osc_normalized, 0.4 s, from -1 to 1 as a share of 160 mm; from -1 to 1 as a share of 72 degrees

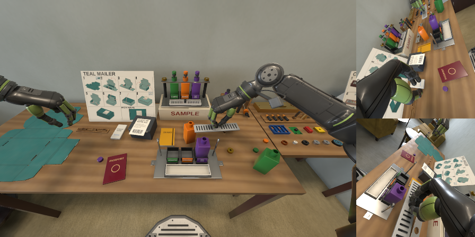R 440 -158 189, 1 3 -100, 1 100 3, 3, tips 15 37 124, 24 58 126, 6 51 124, -10 42 57, -22 41 51. L 399 399 238, 0 0 -100, -47 88 -1, 14, tips 15 -32 124, 23 -61 126, 7 -61 125, -10 -40 66, -21 -39 59. Base. Head 0 43. Camera 105 1 530, 73 0 -68, 0 -100 0

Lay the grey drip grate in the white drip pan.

[-0.435, 0.454, -0.034, 0.000, 0.000, 0.000, 1.00, 0.000, -0.009, 0.005, 0.001, 0.009, 0.005, 0.000, 0.006, 0.007, 0.001, 0.006, -0.003, 0.000, 0.000, 0.000, -0.001, 0.002, -0.001, 0.000, 0.000, 0.000, 0.71, 0.000, 0.000, 0.000, 0.000, 0.000, 0.000, 0.000, 0.000, 0.000, 0.000, 0.000, 0.000, 0.000, 0.000, 0.000, 0.000, 0.000, 0.000, 0.000, 0.000]
